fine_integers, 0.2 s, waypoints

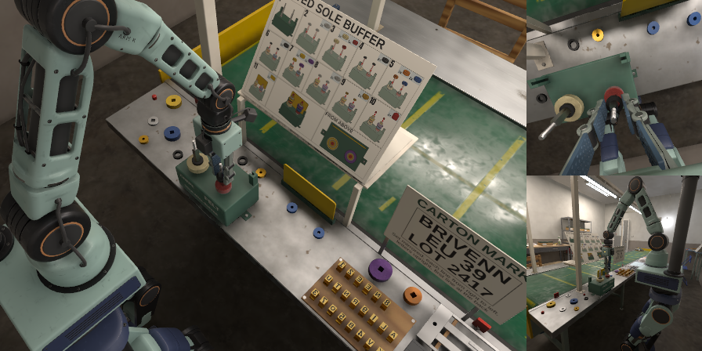R 402 10 165, 0 1 -100, 1 -100 -1, 28. Base. Camera 36 -508 1060, 40 41 -82, 72 -70 0
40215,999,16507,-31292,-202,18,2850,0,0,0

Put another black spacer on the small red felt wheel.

40195,859,13876,-31399,-118,-1,1812,51,-54,-1
